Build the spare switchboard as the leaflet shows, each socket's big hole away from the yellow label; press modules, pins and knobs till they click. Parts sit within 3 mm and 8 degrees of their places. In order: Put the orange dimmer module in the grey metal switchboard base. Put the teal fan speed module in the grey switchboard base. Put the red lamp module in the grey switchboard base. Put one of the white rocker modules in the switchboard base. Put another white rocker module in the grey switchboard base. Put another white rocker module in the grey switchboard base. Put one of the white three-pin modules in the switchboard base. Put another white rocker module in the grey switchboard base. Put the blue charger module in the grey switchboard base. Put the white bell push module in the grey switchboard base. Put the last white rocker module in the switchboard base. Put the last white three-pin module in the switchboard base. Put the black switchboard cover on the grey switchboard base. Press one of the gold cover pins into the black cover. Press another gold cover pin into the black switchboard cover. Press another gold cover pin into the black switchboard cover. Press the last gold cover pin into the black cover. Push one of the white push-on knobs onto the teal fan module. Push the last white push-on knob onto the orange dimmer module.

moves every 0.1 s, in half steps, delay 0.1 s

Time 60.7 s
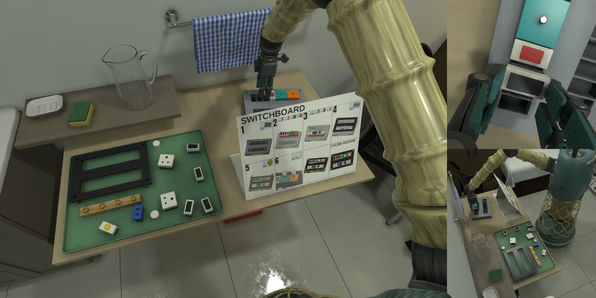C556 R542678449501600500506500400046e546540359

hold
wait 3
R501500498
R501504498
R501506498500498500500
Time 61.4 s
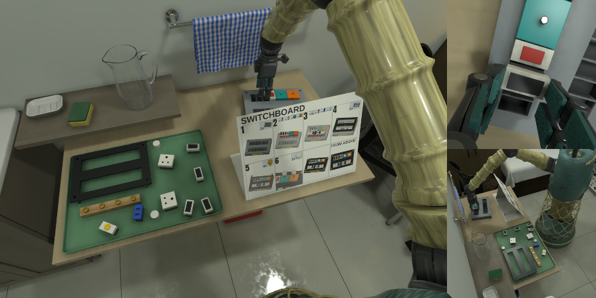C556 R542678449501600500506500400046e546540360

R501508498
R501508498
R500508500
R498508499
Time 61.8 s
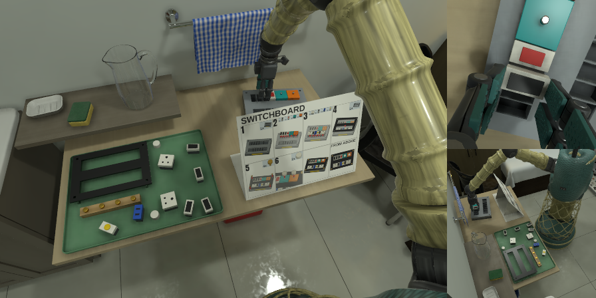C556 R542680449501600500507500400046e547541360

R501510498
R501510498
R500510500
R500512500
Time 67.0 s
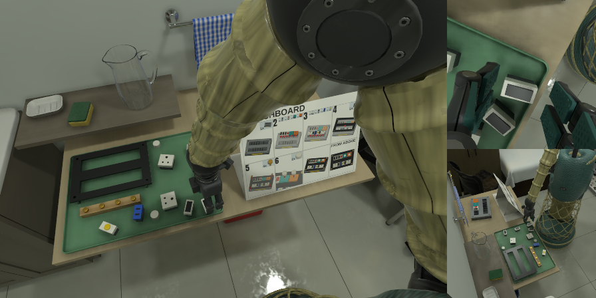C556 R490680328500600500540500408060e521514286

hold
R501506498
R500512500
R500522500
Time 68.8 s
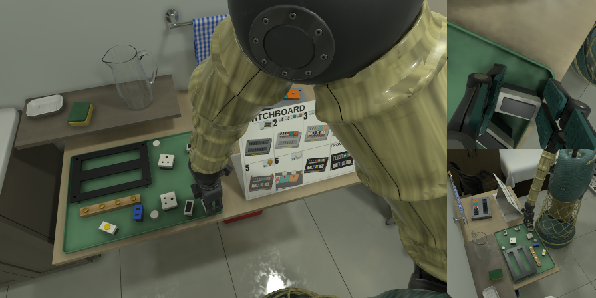C556 R490689328500600500540500408046e516520293

R500490500
R500478500500496500500
R498466504500492500500
R496456516500486500500
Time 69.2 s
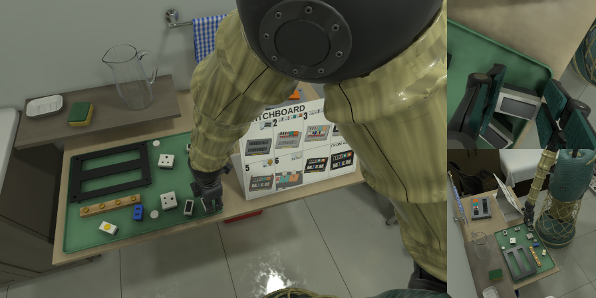C556 R490686328500600500542500409046e517518291

R493452530500476500500
R491456547498466499500
R490464564498456499500
R486478580499448502500
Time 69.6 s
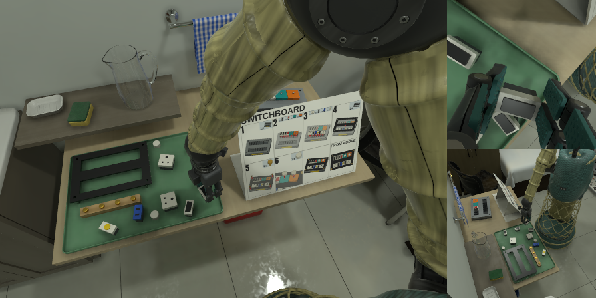C556 R488676337500600500560500420046e523513291

R486492594499442502500
R486502603500438500500
R486506605502438501500
R489508605502440501500
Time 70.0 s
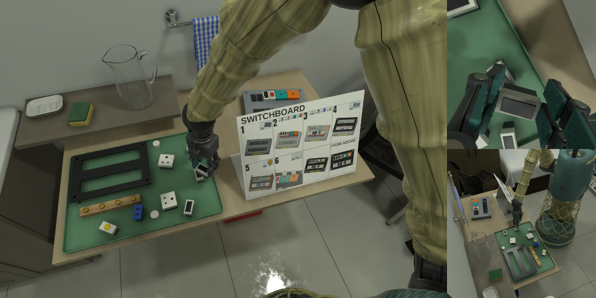C556 R485675357500600499589499454046e529515309

R492506604502438501500
R499506603502438501500e544530599
R505504604501438503500e554530600
R518502601501440503500e559528591
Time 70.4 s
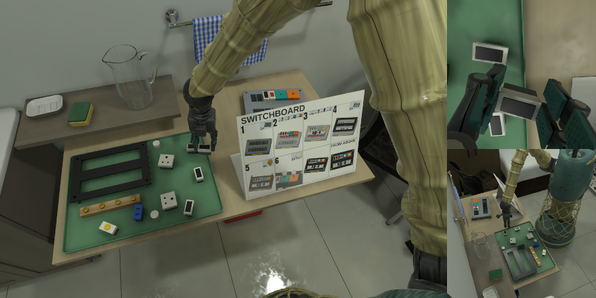C556 R484676380501600500600499500046e537521331

R527498597502440501500
R538496592502438501500
R549496588500438500500
R560496585500438500500
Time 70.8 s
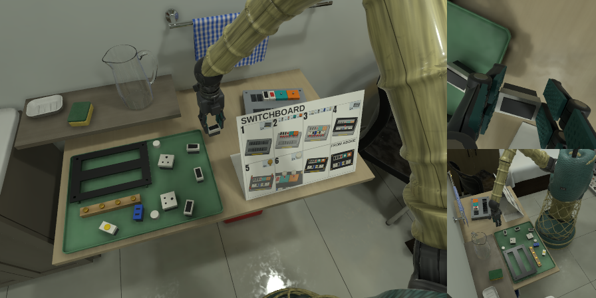C556 R491676402500600500589500545046e551527350

R566496581502438501500
R571496577502438501500
R572496575500440500500e601532558
R571498572500442500500
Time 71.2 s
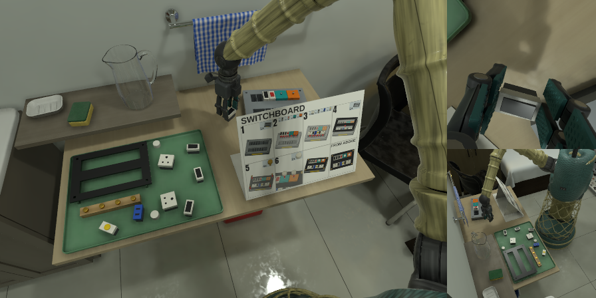C556 R506675420500600500559500581046e571533365

R569500571500442500500
R566498565502444501500
R561498561502450501500
R556500553500458500500
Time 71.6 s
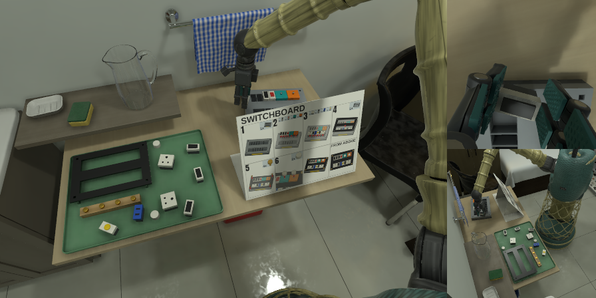C556 R521675435500600500520500598046e591541375

R548502547500466500500
R541504539503474499500e543528517
R534504531503482499500e534522513
R525506522500490500500
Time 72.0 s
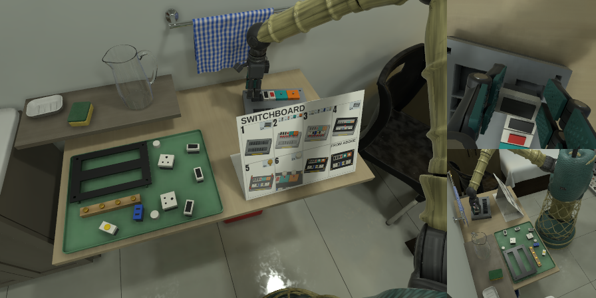C556 R531676445500600500496500600046e604548380

R517508515500496500500
R509510509
R505506503
R503502499
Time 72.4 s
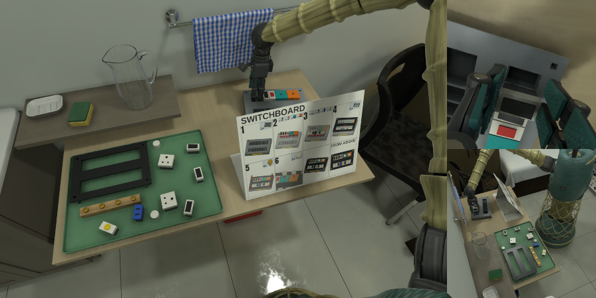C556 R534678448500600500493500600046e607551382

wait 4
R498498499
hold
R503502499
R507504499
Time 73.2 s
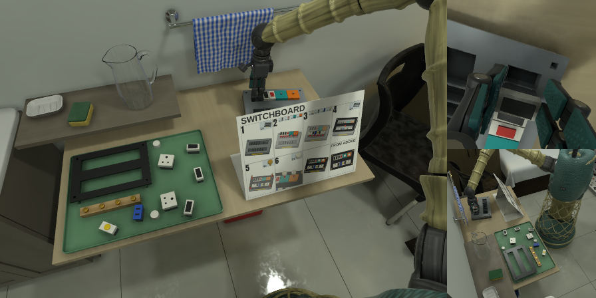C556 R535679449500600500493500600046e607551382

R507506499
R503506499
R499508497
R499508497
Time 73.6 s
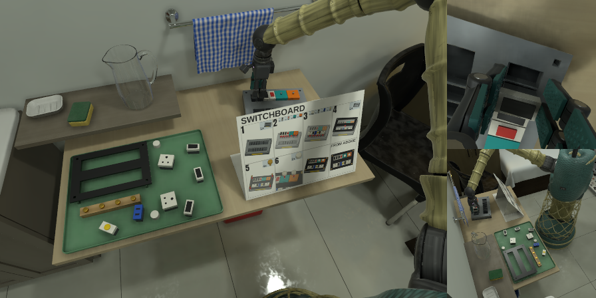C556 R536680449500600500493500600046e608552382

R498510499
R500510500
R498508499
R498510499
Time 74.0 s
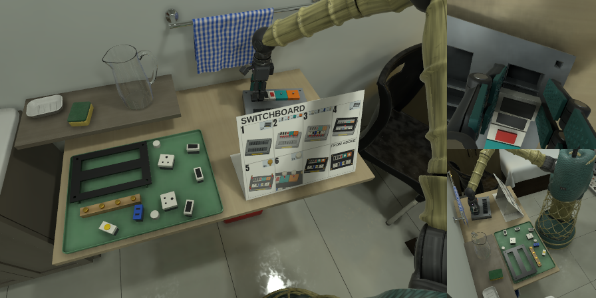C556 R536682449500600500493500600046e607553383

R498514499
R500514500
R498512499
R498514499
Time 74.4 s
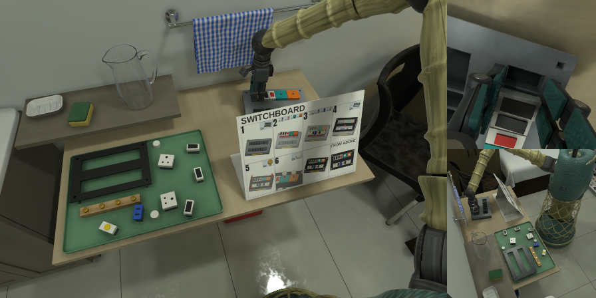C556 R536684449500600500493500600046e606553383

R498518499
R498520499
hold
R498514499
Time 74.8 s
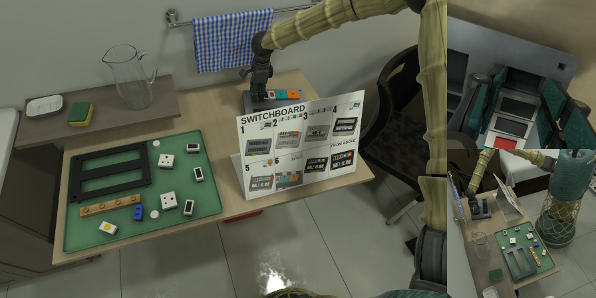C556 R536685449501600500493500600046e605554384

hold
hold
R498508499
R498502499499500502511
hold
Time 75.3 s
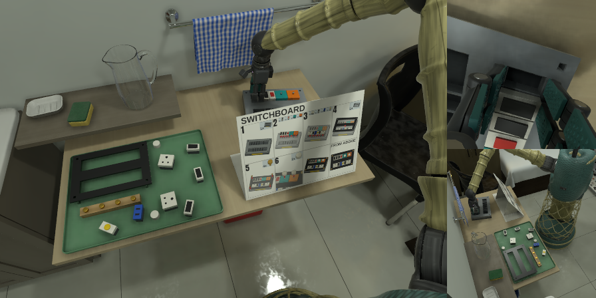C556 R536685449501600501493500600046e605554383

R500500500
R503498499
hold
R501494498
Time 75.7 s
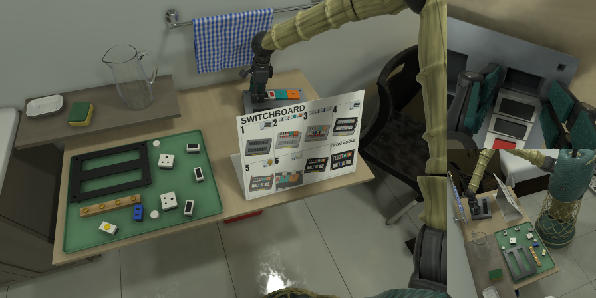C556 R536685449500600500493500600057e605554384

R499484497
R495466493500496500500
R487450486500488500503
R472442472500476500500e514478487
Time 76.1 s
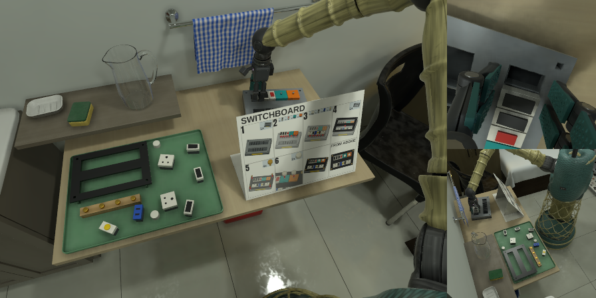C556 R535681448500600500491500600057e606552383

R458446456500466500500
R443462440500458500500
R428478425500454500500
R425492419500452500500
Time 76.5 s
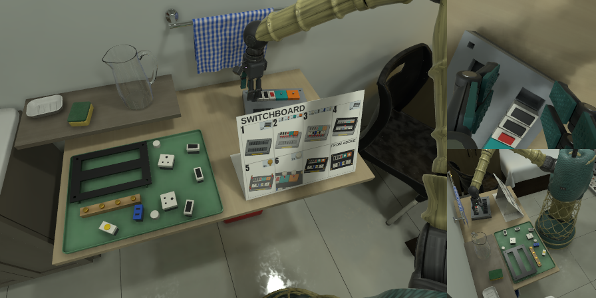C556 R525671437500600500464500593060e607547379

R423498418500450500500e467496499
R423500418498450499500
R423500418497452501500
R421498417499452502500
